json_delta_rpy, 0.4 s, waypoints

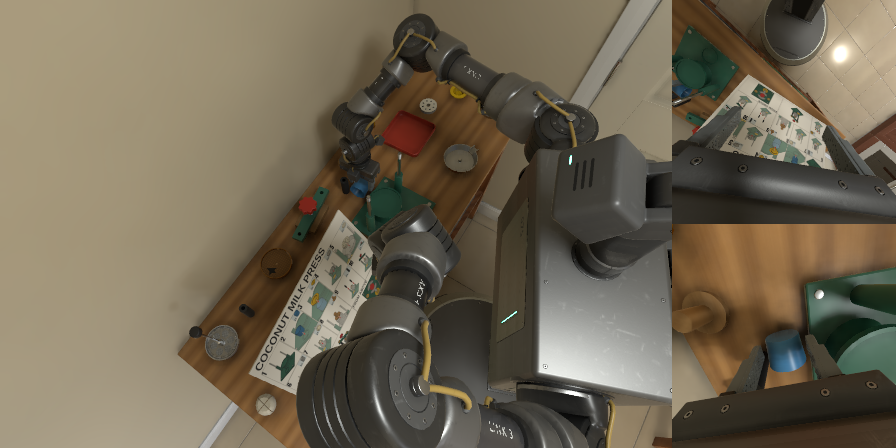R 486 -362 886, 0 0 -100, -94 34 0, 57. L 326 25 1207, 0 0 -100, -10 100 0, 110. Base. Camera 308 251 1993, 19 -38 -91, -97 -20 -11

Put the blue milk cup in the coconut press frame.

{"right": {"position": {"x": 0.2, "y": -0.1, "z": -14.0}, "rotation": {"roll": 0.0, "pitch": -0.1, "yaw": 0.0}}, "left": {"position": {"x": -0.2, "y": 0.1, "z": 0.0}}}
